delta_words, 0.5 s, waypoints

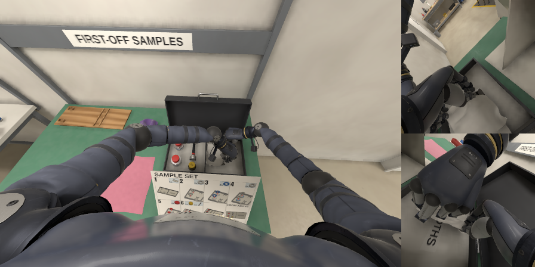R 151 716 392, -20 98 5, -95 -20 23, 0, tips 16 37 125, 17 52 126, 7 50 125, -10 43 56, -22 42 51. L 144 716 289, -5 100 1, -97 -6 24, 0, tips 13 -37 124, 24 -48 125, 6 -50 126, -10 -43 56, -22 -42 51. Base. Head 6 57. Camera 1636, 0 84 54, 100 0 0

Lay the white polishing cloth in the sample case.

R right 9 down 9 near 2t504531485i503483493m498486492r500500500l500500500 L right 10 down 9 near 3 tipleft 1t506471487i496512494m499514492r500500500l500500500 B500500500 E501500
